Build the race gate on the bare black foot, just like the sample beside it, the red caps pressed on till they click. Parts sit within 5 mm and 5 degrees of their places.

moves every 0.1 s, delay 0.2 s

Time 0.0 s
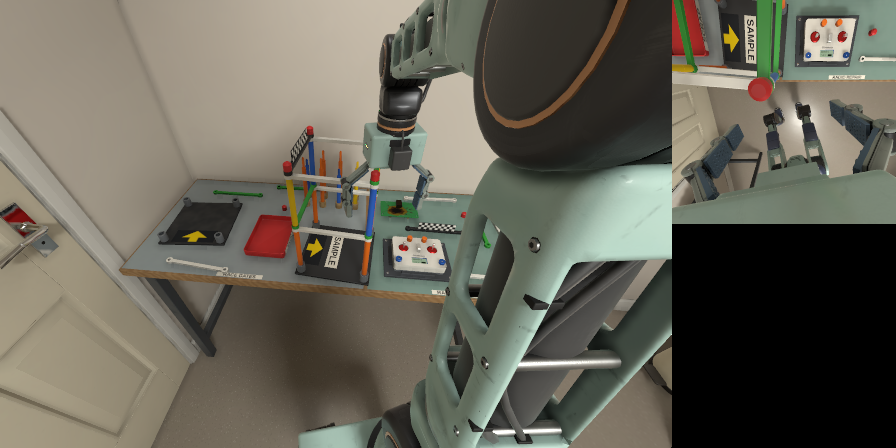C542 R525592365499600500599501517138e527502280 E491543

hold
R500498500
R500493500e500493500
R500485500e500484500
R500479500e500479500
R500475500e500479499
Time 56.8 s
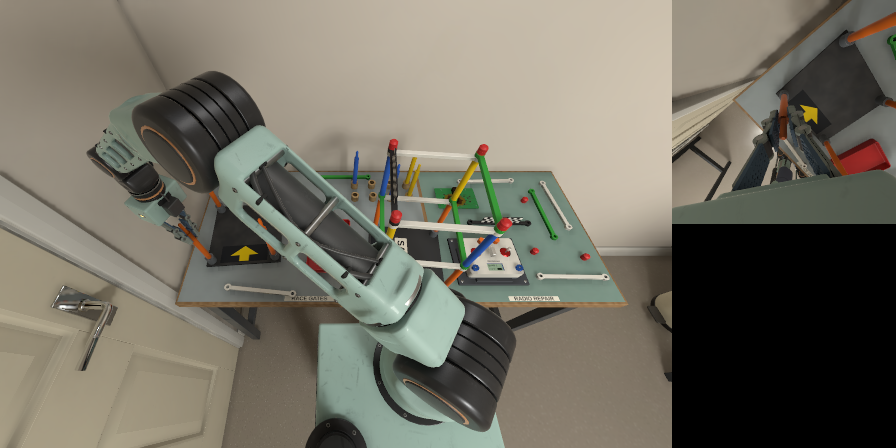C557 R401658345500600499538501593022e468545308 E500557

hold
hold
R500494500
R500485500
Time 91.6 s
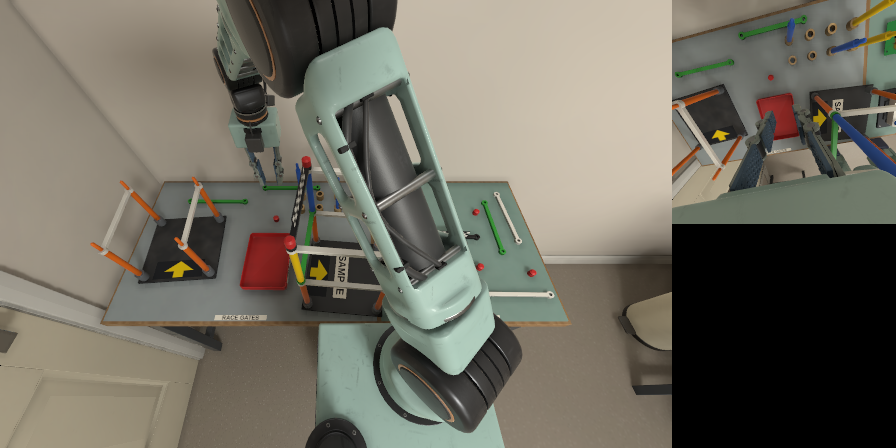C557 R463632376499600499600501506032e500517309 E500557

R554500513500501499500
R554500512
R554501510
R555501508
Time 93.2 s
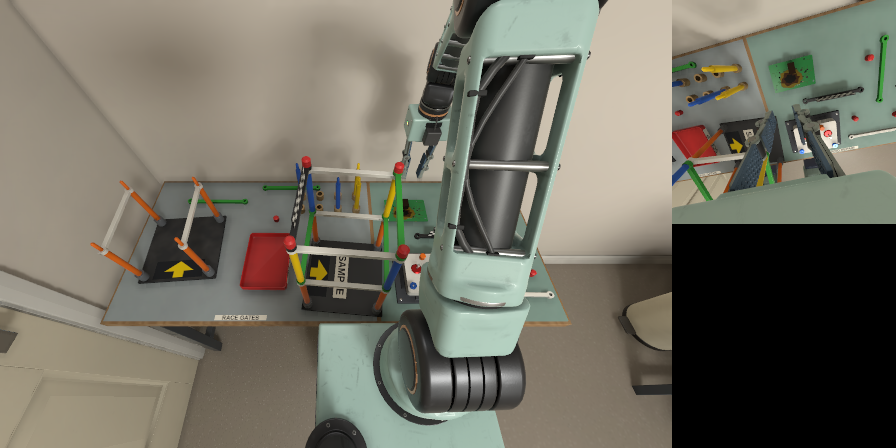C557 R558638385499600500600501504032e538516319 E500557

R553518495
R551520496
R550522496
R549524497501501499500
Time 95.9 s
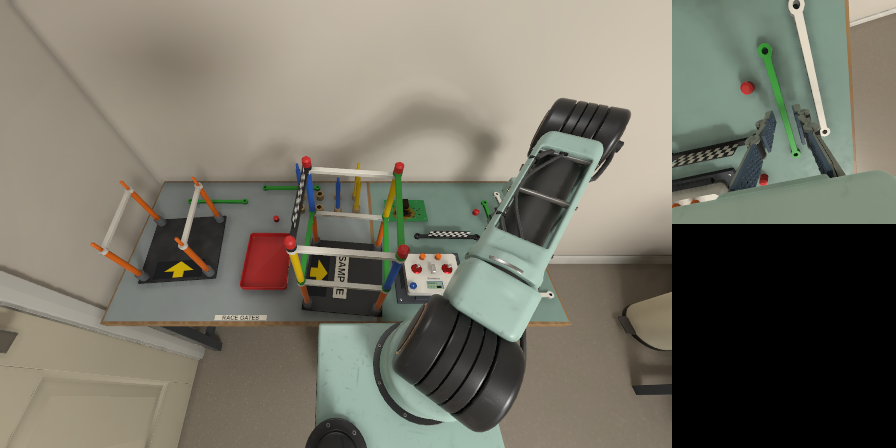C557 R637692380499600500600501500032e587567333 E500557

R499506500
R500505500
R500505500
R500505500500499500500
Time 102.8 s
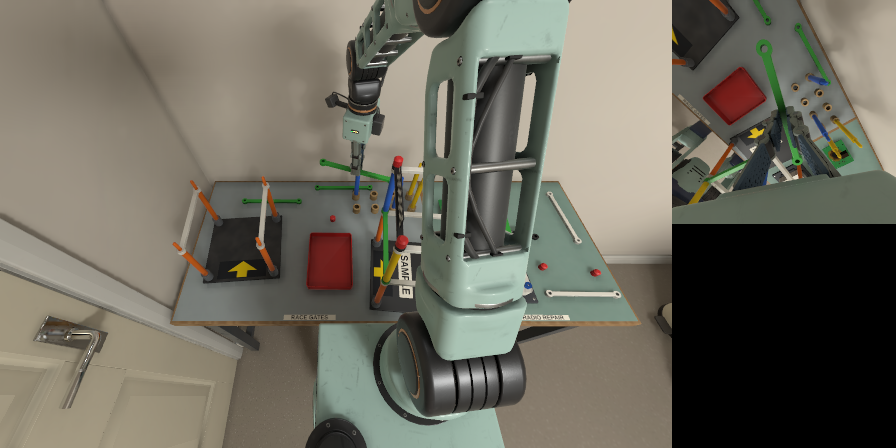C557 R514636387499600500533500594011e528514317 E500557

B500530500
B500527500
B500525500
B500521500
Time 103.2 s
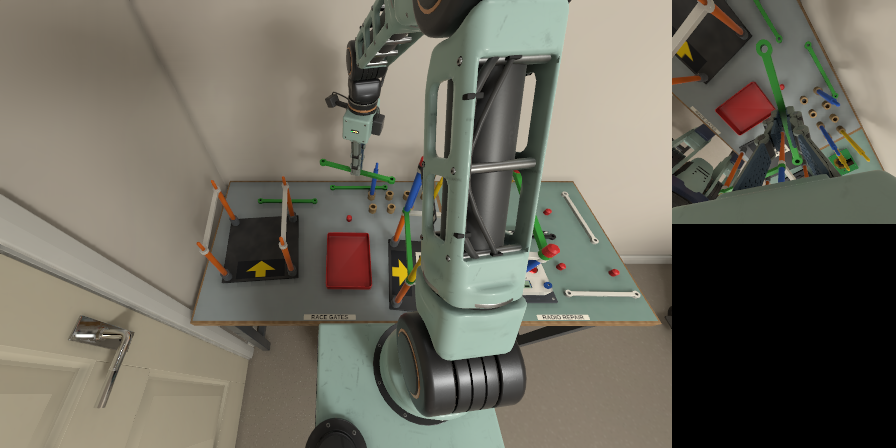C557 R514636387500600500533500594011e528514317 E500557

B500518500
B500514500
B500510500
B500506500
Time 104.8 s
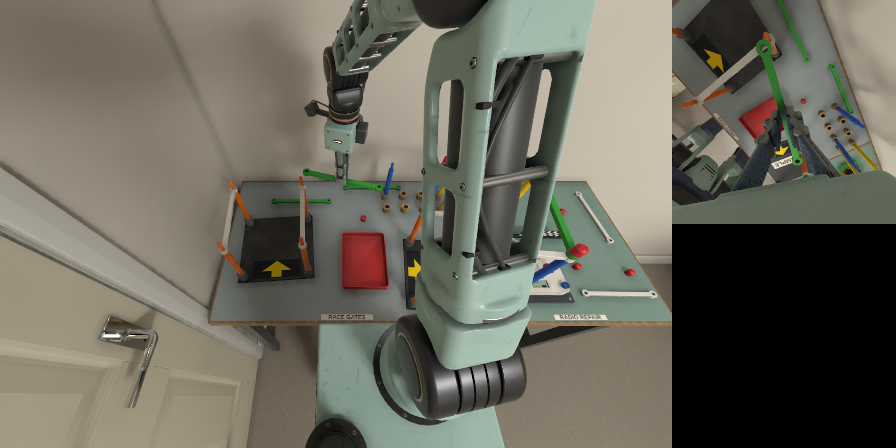C557 R500632372500600501524499597011e524508306 E500557

R461488466499492500500
R460489466499492500500
R460491467499492500500
R458495467499492500500
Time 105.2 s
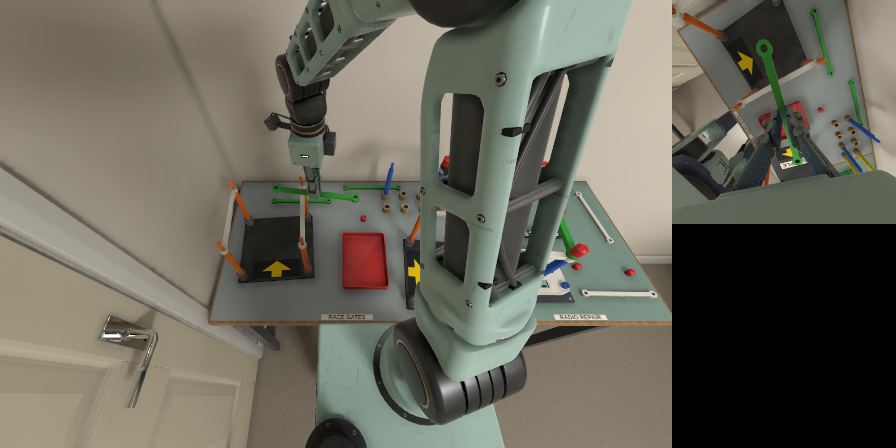C557 R483627356500600500512500599011e520504297 E500557

R458499467499492501500
R458506467500492501500
R460512469500493500500
R467517475500494500500
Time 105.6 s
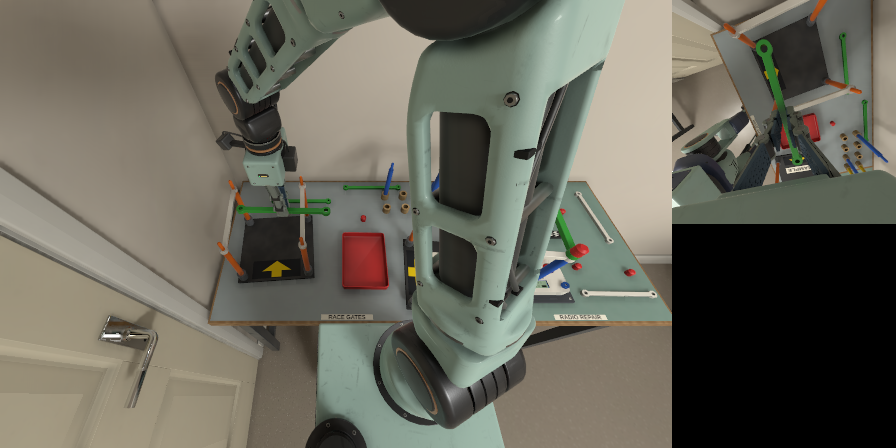C557 R465626342500600500500500600011e516504293 E500557

R476520483500495501500
R488518491
R495515496
R499510500
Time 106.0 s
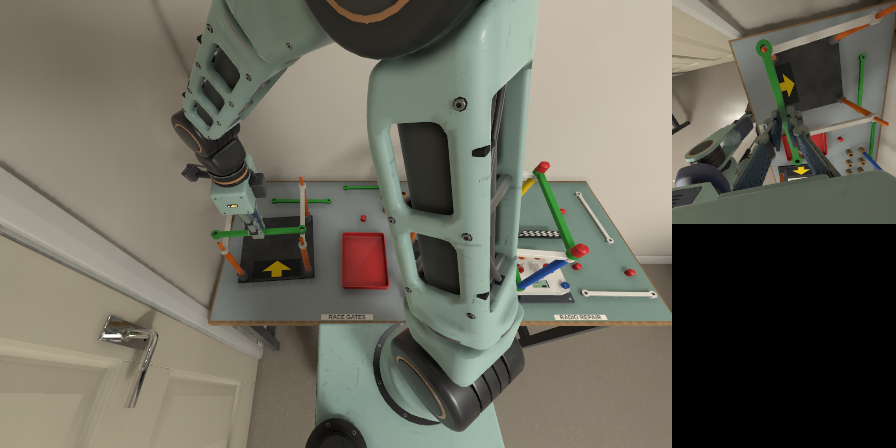C557 R454634333500600500493500600011e509507296 E500557

R501506501
R500502501
R500501500
hold
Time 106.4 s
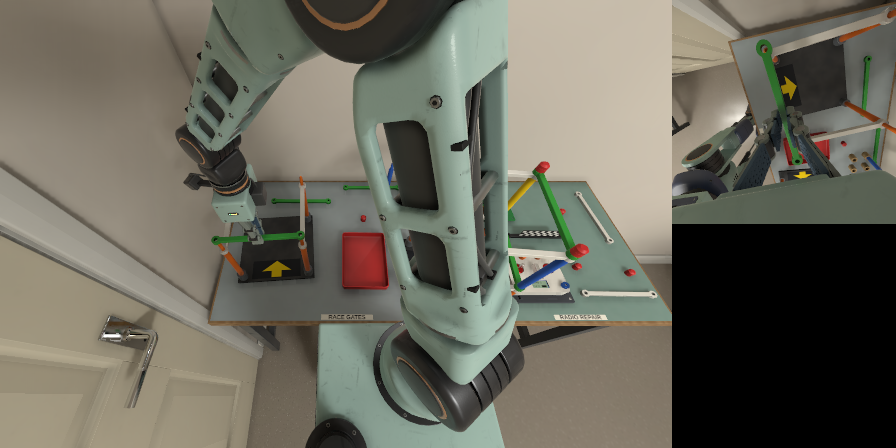C557 R454637333500600500493500600011e507508297 E500557

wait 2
R500500500
R500502500
R500504500
R500505500
R500506500
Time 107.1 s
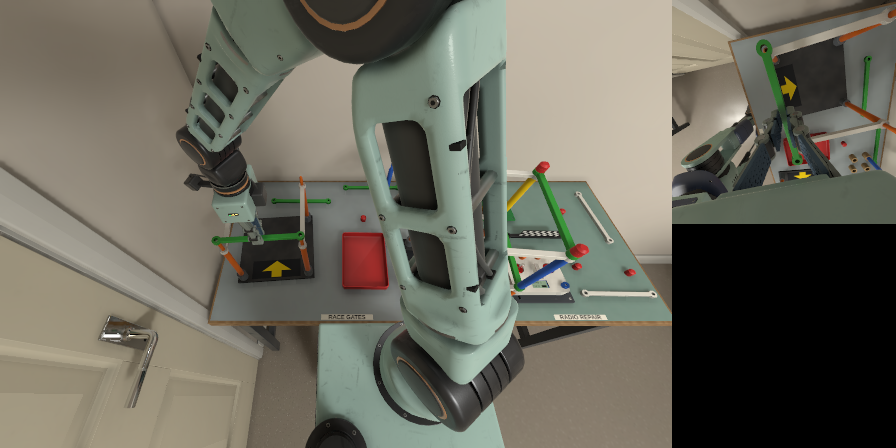C557 R454638333500600500493500600011e507508298 E500557

R500506500
R500505501
R500505500500499500500
R500505500
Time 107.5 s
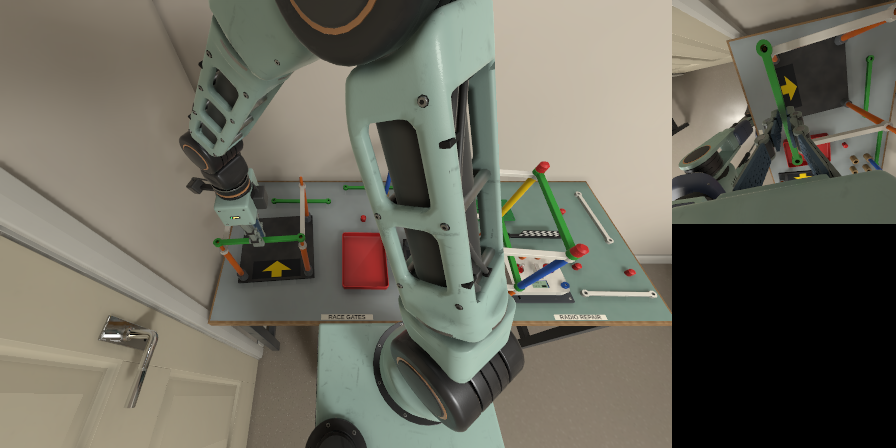C557 R454640333500600500493500600011e506509299 E500557

R500505500
R500505500
R500506500
R500506500
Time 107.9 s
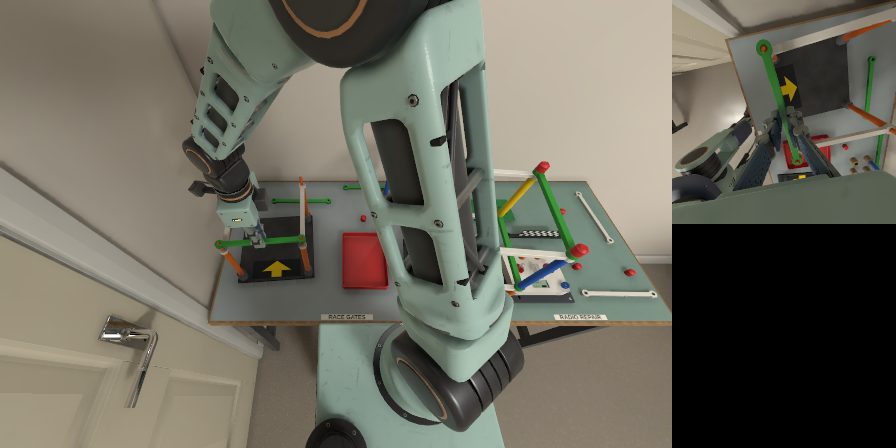C557 R454643333500600500492500600011e505510300 E500557

R500506500
R500505500
R500505500
R500505500
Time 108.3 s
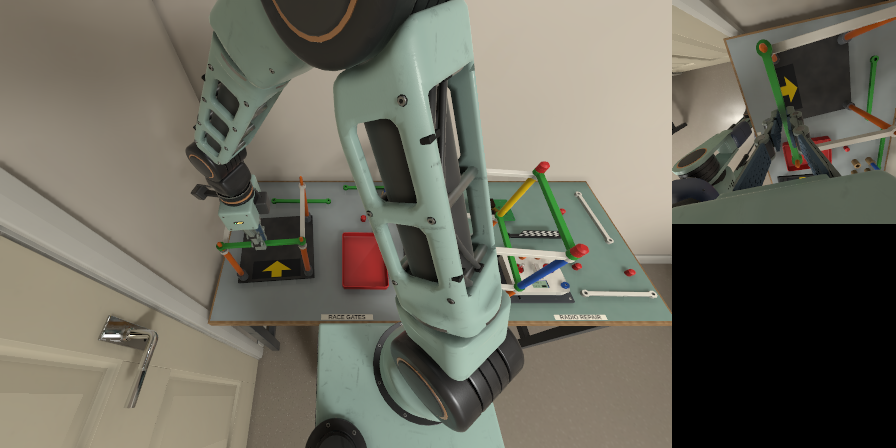C557 R454645333500600500492500600011e504511301 E500557

R500505500
R500504499
hold
hold
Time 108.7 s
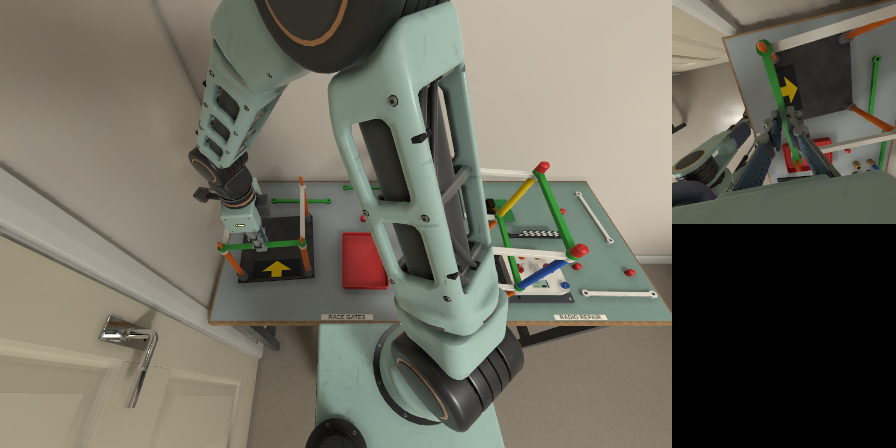C557 R454647333500600500492500600011e503512302 E500557

hold
R500500500
hold
hold
hold
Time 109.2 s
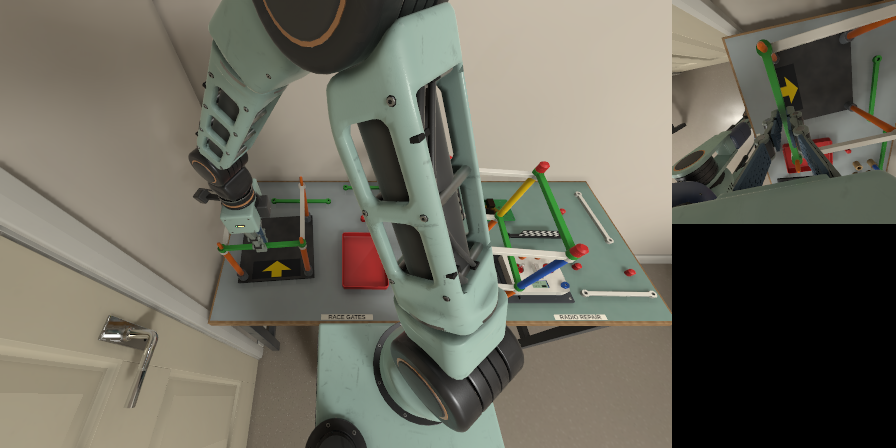C557 R454647333500600500492500600011e503512302 E500557

R500500500500500500521
hold
hold
hold
hold
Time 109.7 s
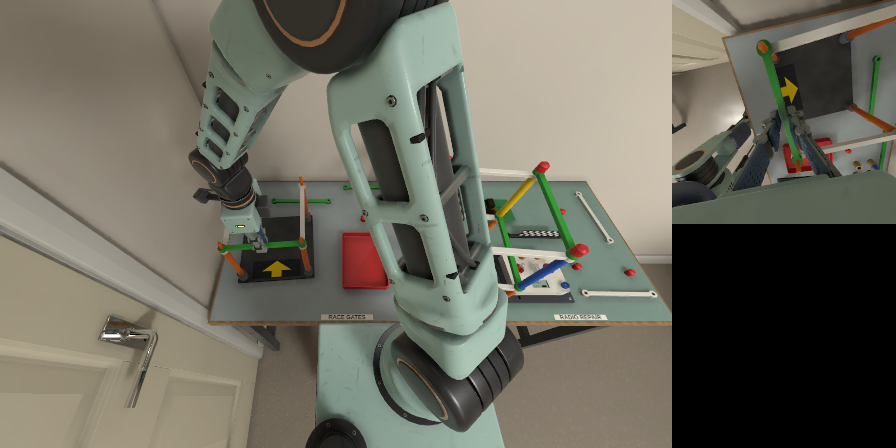C557 R454647333500600500492500600026e503512302 E500557

hold
R500497501
R501490503
R501483510500501500500
R500482526
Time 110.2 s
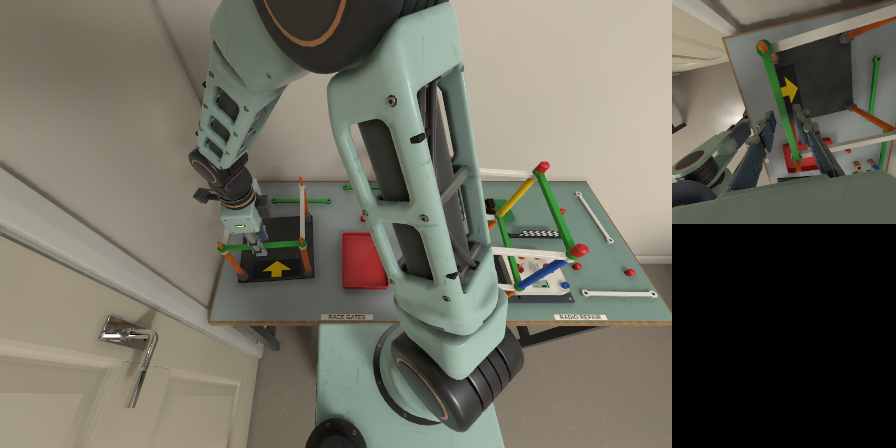C557 R454646333500600500492500600032e504511301 E500557

R499487540500501500500
R500498547499501500500
R500508548
R500515547500501500500
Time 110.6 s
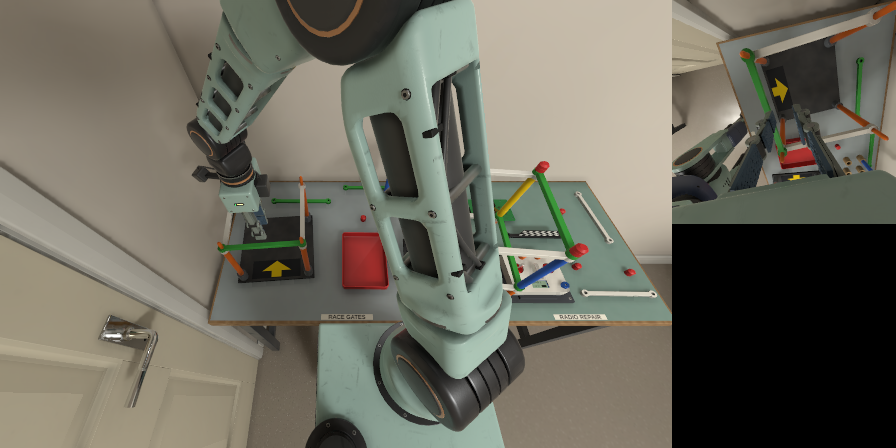C557 R454640346500600500493500600032e506513307 E500557

R501519547501502500500
R502522546
R505525544501501500500
R506527542501501500500
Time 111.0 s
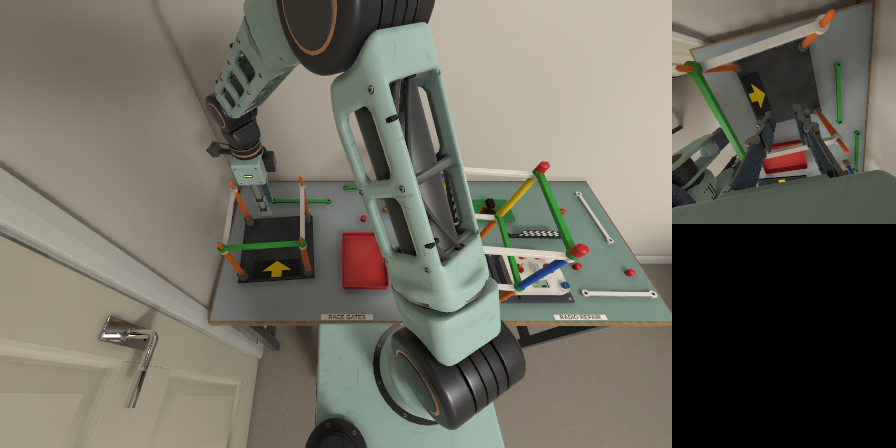C557 R454647367500600499495501600032e503524321 E500557

R508529540501501501500
R510530538501501501500
R513532537
R515534534501502500500
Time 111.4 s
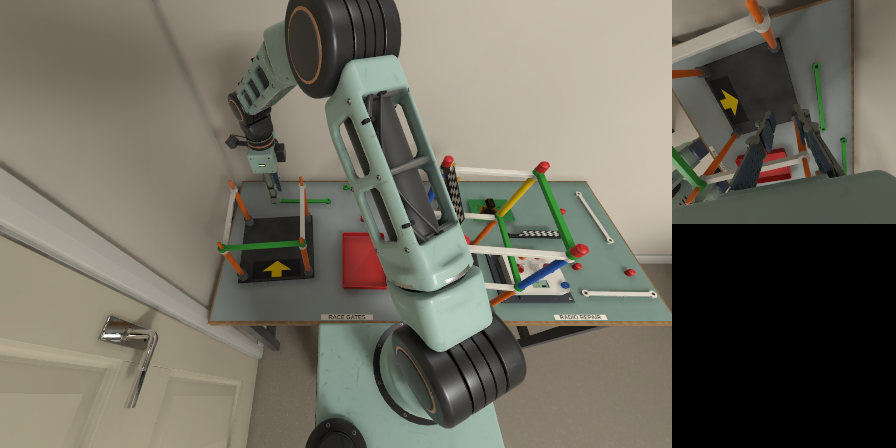C557 R457659385500600498497502600032e502539333 E500557

R516536530
R517538527
R515538523501501501500
R512535517
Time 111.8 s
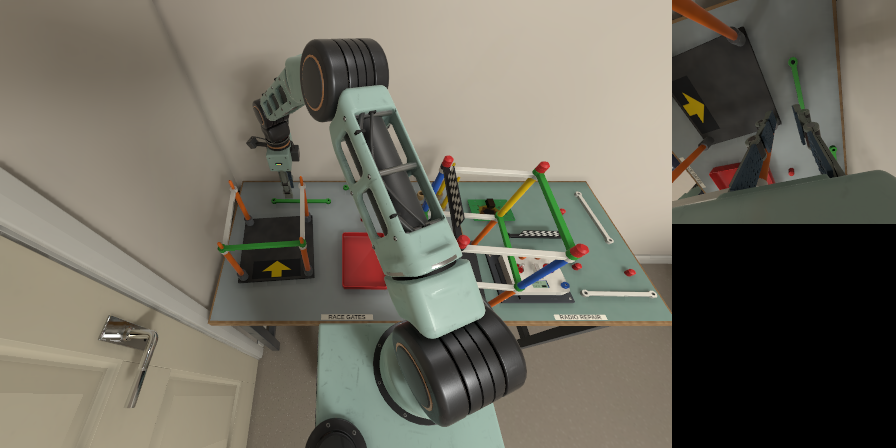C557 R463674399500600498499502600032e503555342 E500557

R507529510501501500500
R503520504
R501514501
R501508500
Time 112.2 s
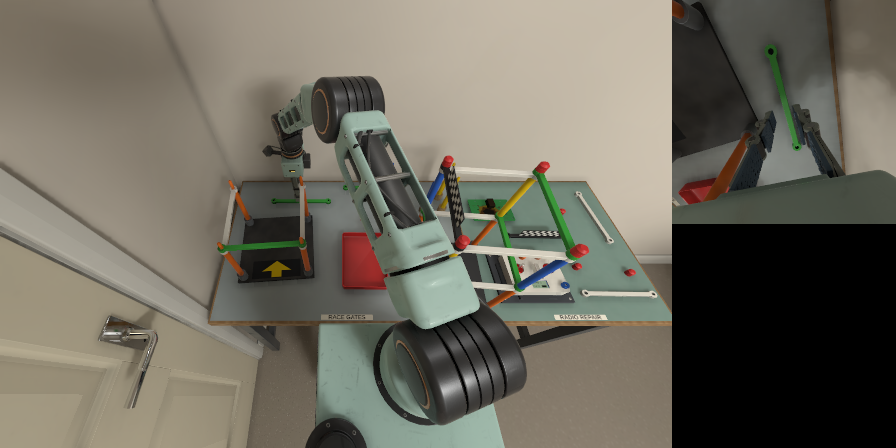C557 R468688405500600499500501600032e504566346 E500557

R500503500
R500501500
hold
hold
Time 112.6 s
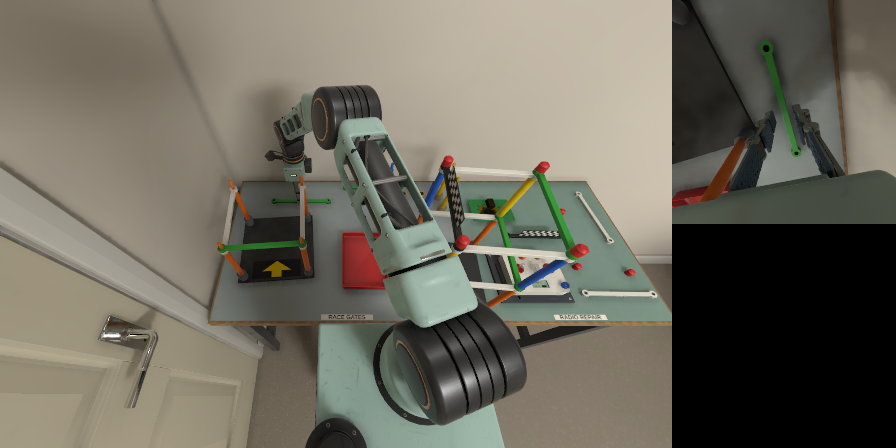C557 R468691406500600499500501600032e504568346 E500557

hold
hold
hold
R499500500
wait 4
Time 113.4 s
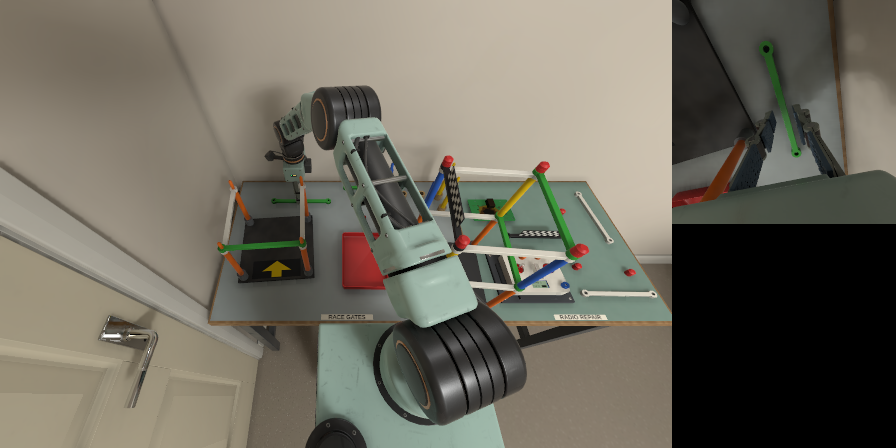C557 R468691406500600499500501600032e504568346 E500557

R499503500
R498505500
R498506500
R499505501
R500505501
R500505500
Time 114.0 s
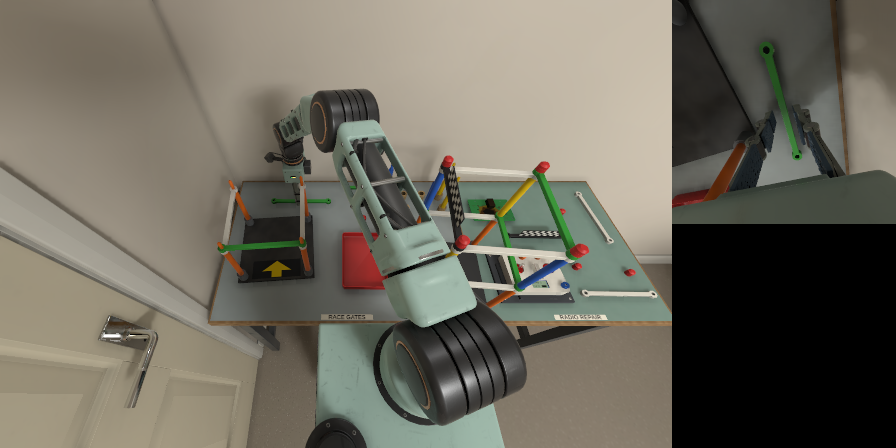C557 R467693406500600499500501600032e503570346 E500557

R500505500
R500504500
hold
hold
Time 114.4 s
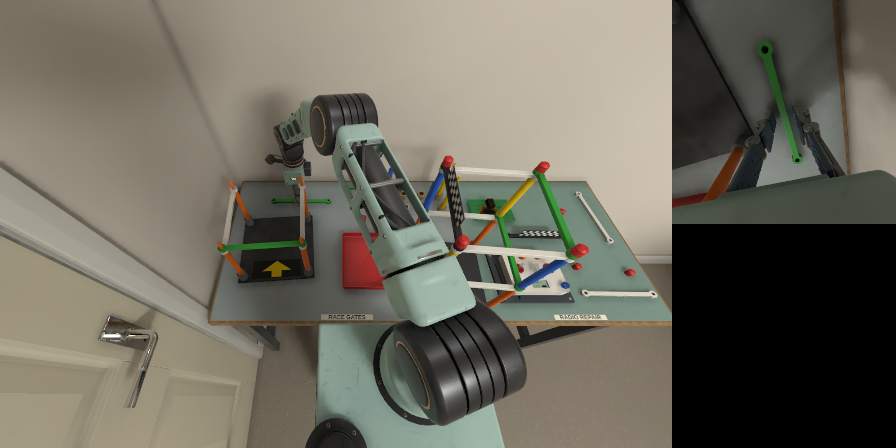C557 R467695406500600499500501600032e503572347 E500557

R500500500
hold
R500500500500500500468
hold
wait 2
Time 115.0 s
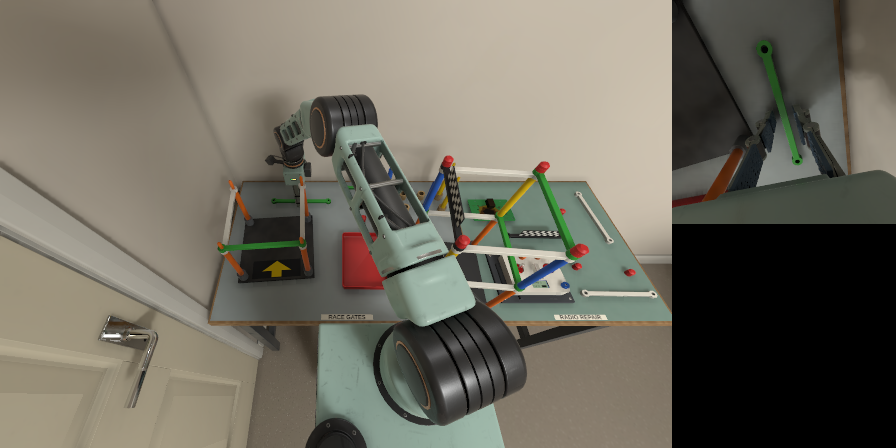C557 R467696406500600499500501600025e503572347 E500557

hold
hold
hold
hold
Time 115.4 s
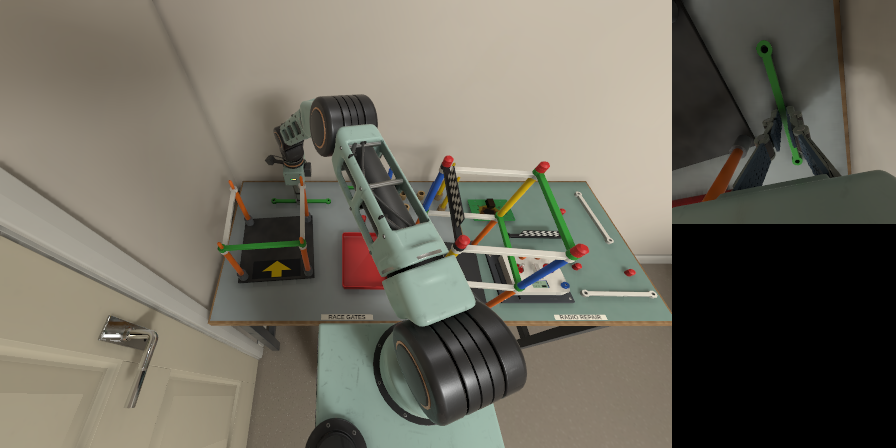C557 R467696406500600499500501600011e503572347 E500557

R500491500
R500480500
R499466499
R498457497
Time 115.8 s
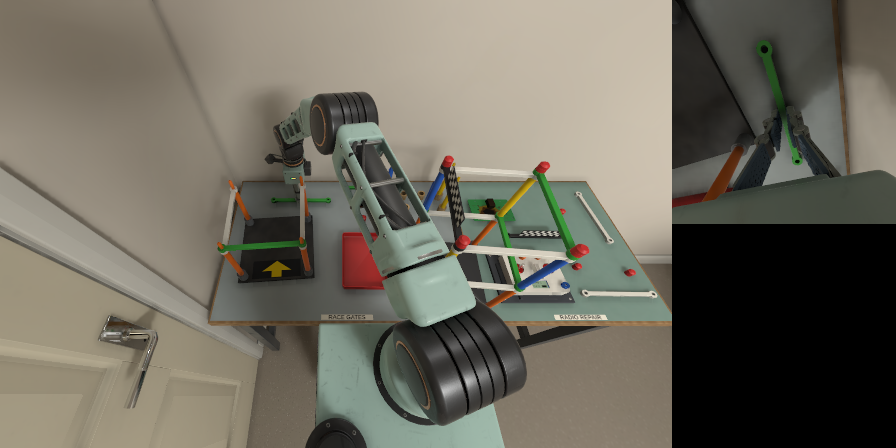C557 R467692406500600499500501600011e504569346 E500557

R496452495
R494452493
R491451491
R490452489
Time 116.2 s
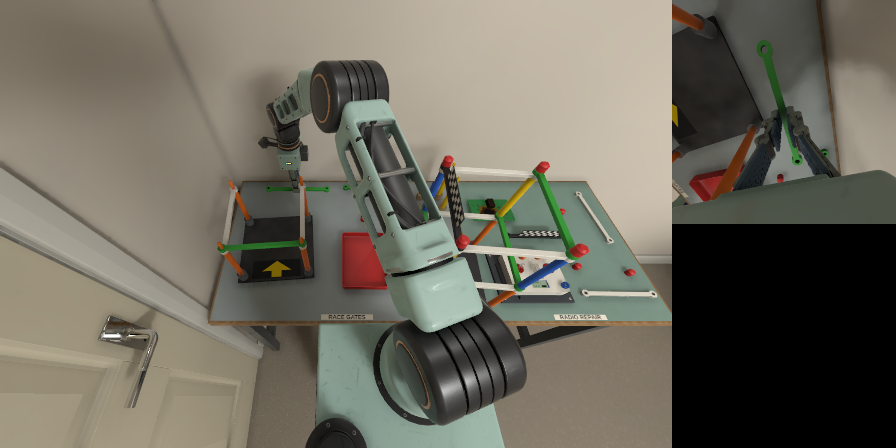C557 R466672404499600500500500600011e505553342 E500557

R490452488500498500500
R490453487500497500500
R490454486499497500500
R488455484499498500500
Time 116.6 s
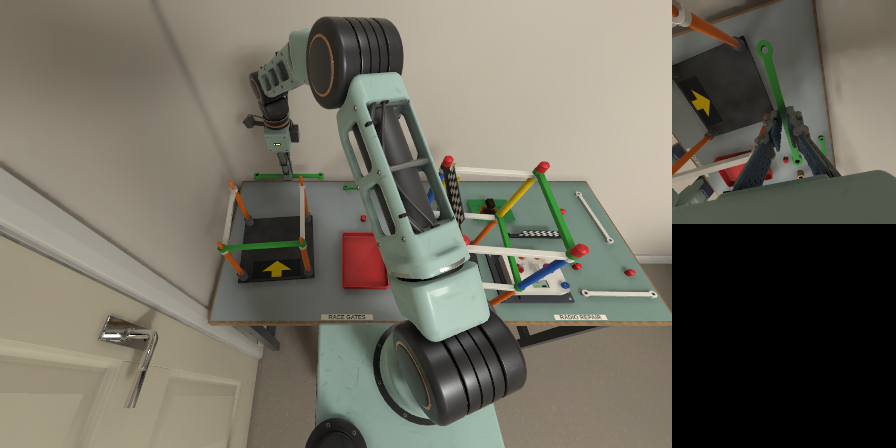C557 R461651399499600500498500600011e506539335 E500557

R485460479499498500500
R482467474499498499500
R480484473500498499500
R482501477500498500500
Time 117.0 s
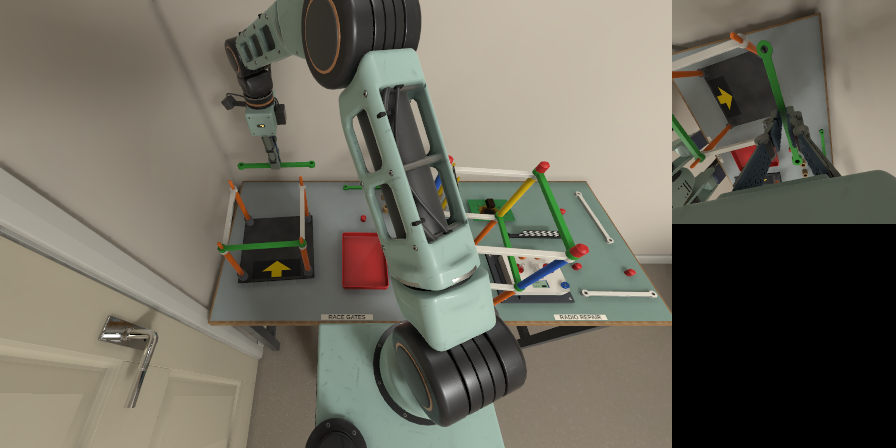C557 R455633390499600500494500600011e505529326 E500557

R489510486
R496511495
R499509499
R500506500
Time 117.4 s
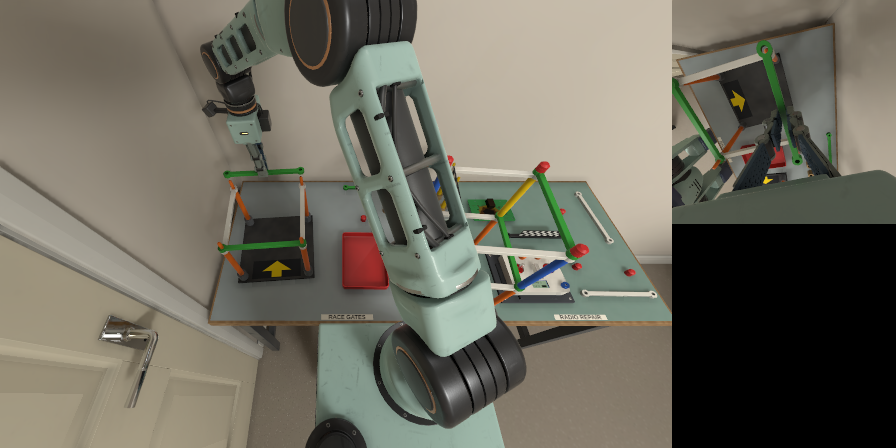C557 R450635383500600500493500600011e503528324 E500557

R500503500
hold
hold
R500501500500499500500
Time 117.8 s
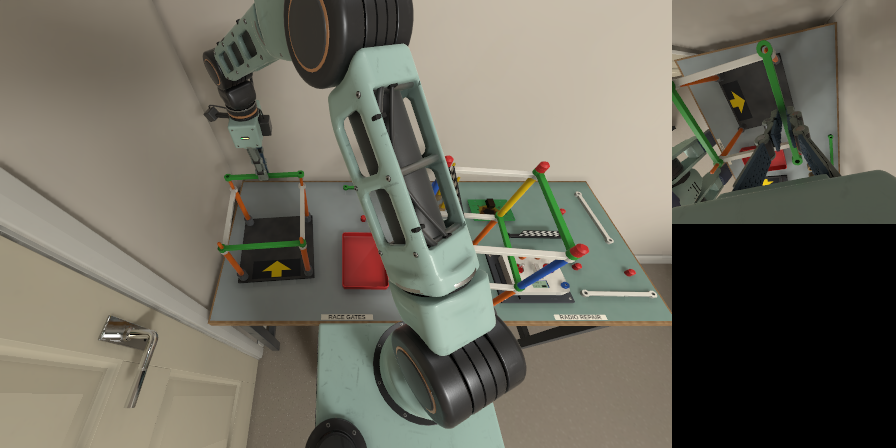C557 R450637383500600499493500600011e503528325 E500557

R500503500
R500504501
R500505501
R500505500
R500505500
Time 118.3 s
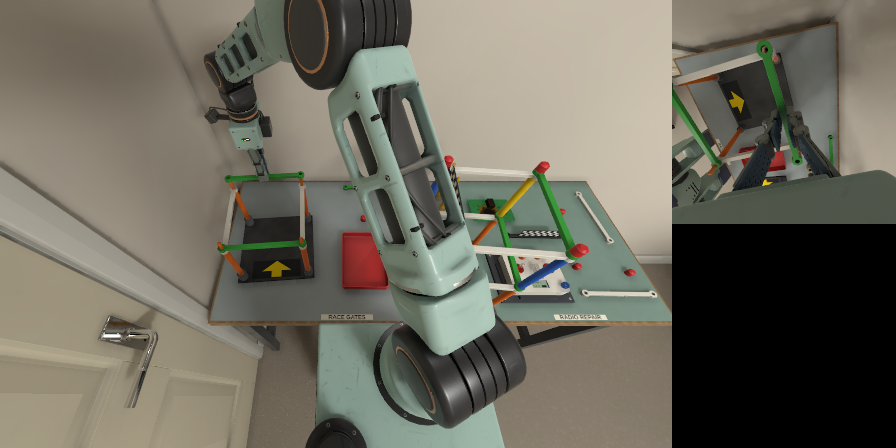C557 R450638383500600499492501600011e503529325 E500557

R500505500
R500506500
R500506500
R500506500
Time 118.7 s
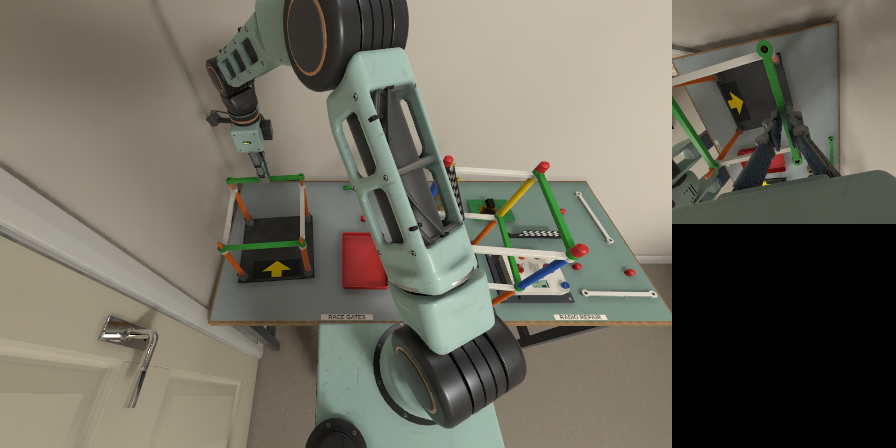C557 R450641383500600499492500600011e502530326 E500557

R500505500
R500505500
R500505500
R500506500
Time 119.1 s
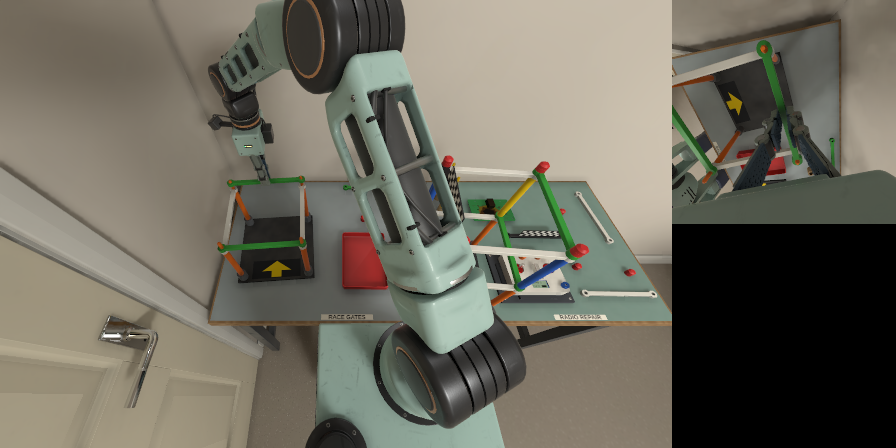C557 R450643383500600499492501600011e502531327 E500557

R500505500
R500505500
R500505500
R500506500
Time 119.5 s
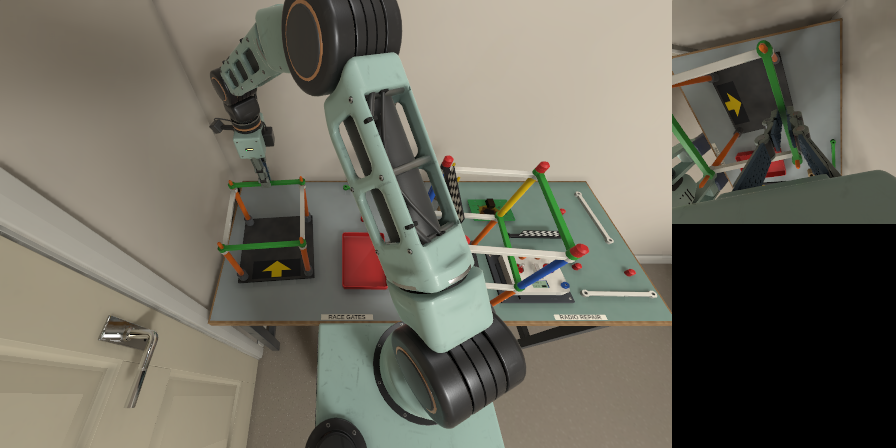C557 R450646383500600499492501600011e501532327 E500557

R500505500
R500503500
hold
hold
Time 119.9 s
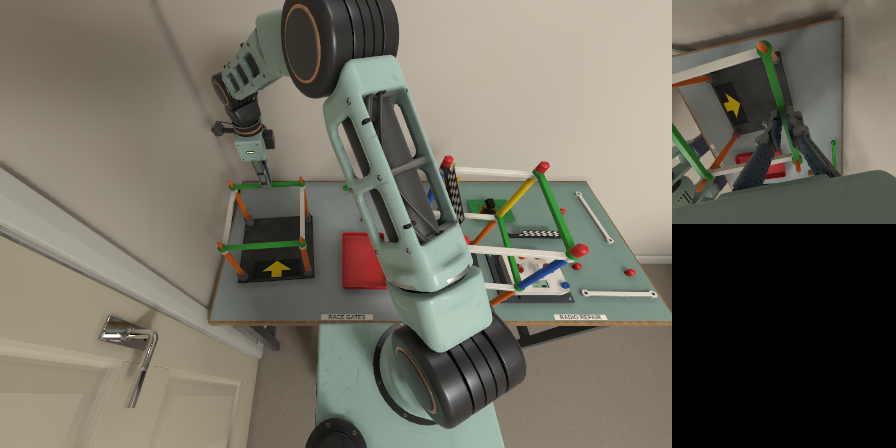C557 R450647383500600500492500600011e501533328 E500557

R500502499500500500527
hold
R500501500
hold
hold
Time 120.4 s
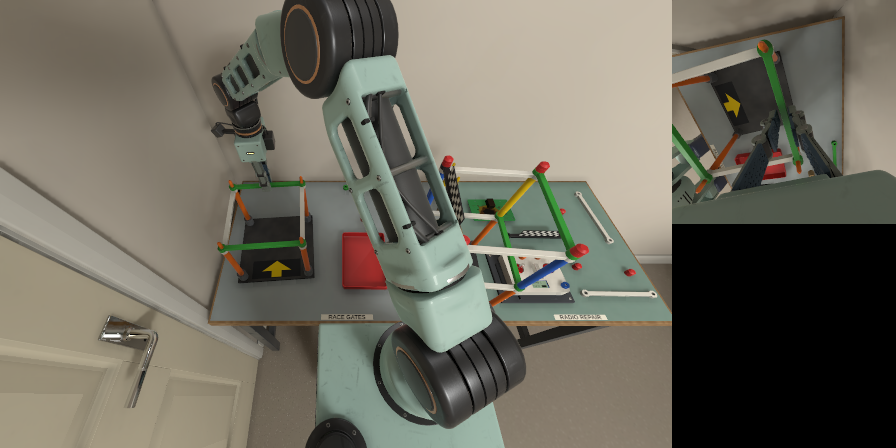C557 R450648383500600500492500600030e501533328 E500557

hold
R501494500500501500500
R502484501500502500500
R512477504500506500500
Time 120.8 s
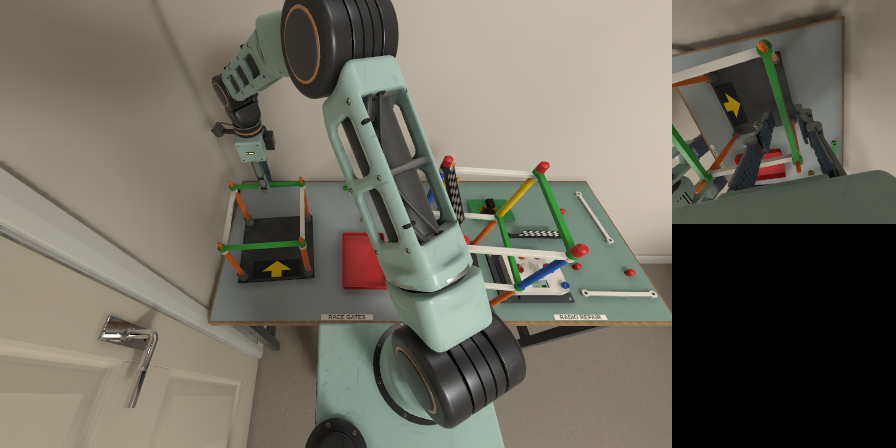C557 R450647383500600500492500600038e501532327 E500557

R527474508500512500500
R541477512500517500500
R548483515500518500500
R551489516499518500500
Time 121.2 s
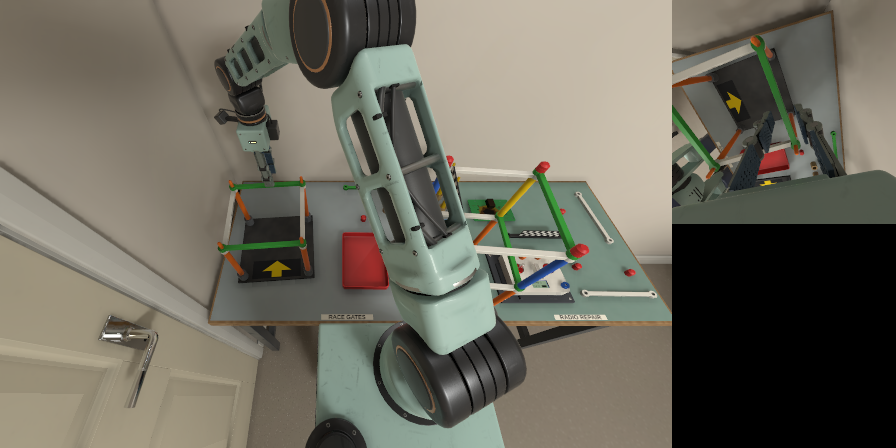C557 R458638385500600500505500600038e508526324 E500557

R552492516499519500500
R553495516500519500500
R552496516500518500500e515495499
R552498516500518500500e514498502
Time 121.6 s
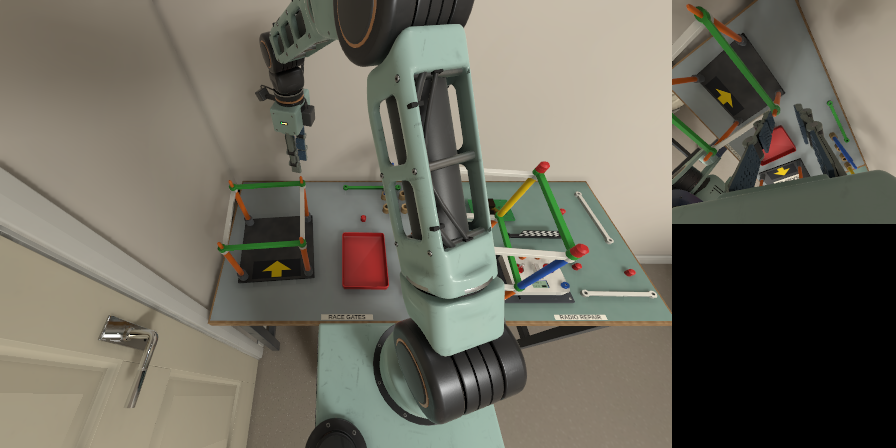C557 R480633392499600500533501594038e517522323 E500557

R552499516500518499500
R553501515500518499500
R553504515500518500500
R553507514500519500500
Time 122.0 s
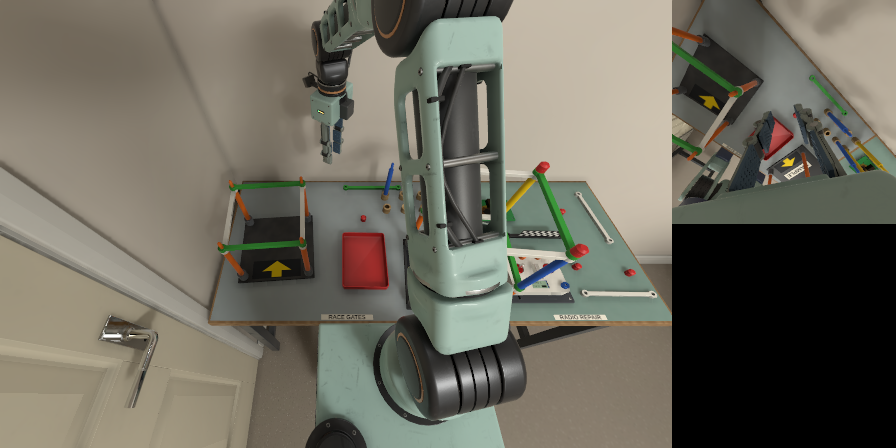C557 R503632399499600500557501582038e524522325 E500557

R553508514500519499500
R552510513500518499500
R552513512500518500500
R545516511500517500500
